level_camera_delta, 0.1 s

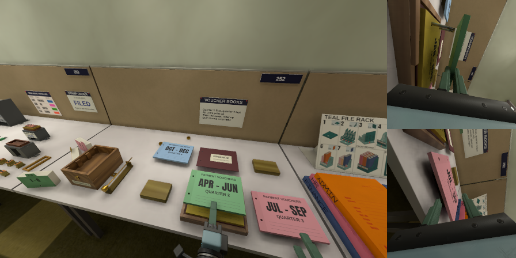R 326 498 152, 18 20 96, 4 -98 19, 50. L 69 457 241, 21 0 98, 0 -100 0, 9. Base. Head 12 31. Camera 1335, 0 52 86, 100 0 0

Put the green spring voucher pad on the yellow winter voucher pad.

R500500500 L506501499501500500491 E501499
